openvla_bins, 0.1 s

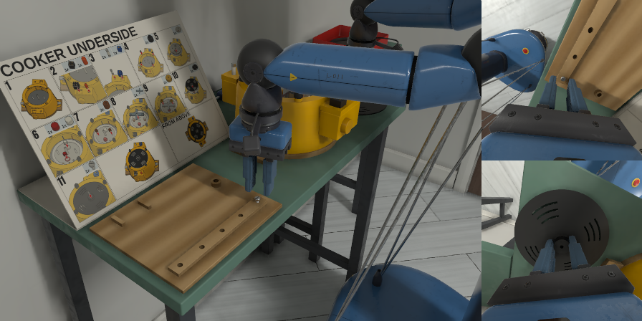R 301 -174 1216, 0 84 54, -12 54 -83, 30. L 33 42 811, 1 84 54, -93 -19 31, 23. Base. Camera 520, 0 -84 -54

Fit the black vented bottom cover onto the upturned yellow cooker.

128 125 126 128 128 128 0 128 128 128 128 128 128 63 128 128 128
